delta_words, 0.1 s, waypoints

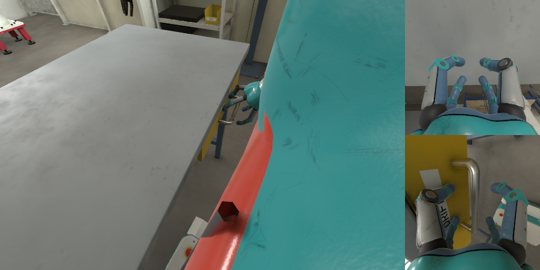R 115 379 411, -53 81 24, 25 43 -87, 84, tips 0 -48 124, 49 0 124, 0 49 123, -48 0 123. L -312 189 -210, 0 100 0, -37 1 93, 40, tips 0 27 123, 27 0 123, 0 -27 123, -26 0 123. Base. Head -60 52. Camera 1159, 0 79 61, 100 0 0

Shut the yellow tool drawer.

R right 30 up 10 near 10 tipaway 0 open 4t500495500i500500500m500500500r488500500 L left 1 tipaway 0 open 1t500500500i501500500m500499500r500500500 B500500500 E502500
